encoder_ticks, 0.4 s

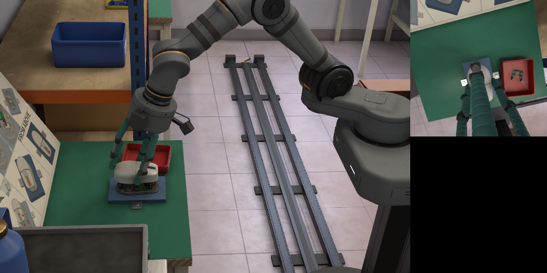R joints 30 -48 35 91 -20 42 -17, 676 46 70, 33 0 -95, 48 -86 16, 66. Torso joints 666. Camera 610 1131 851, -9 -84 -54, -100 8 4
2388,1506,2447,3083,1818,2524,1860,66,666

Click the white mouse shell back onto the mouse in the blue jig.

2392,1500,2459,3095,1819,2499,1877,57,666
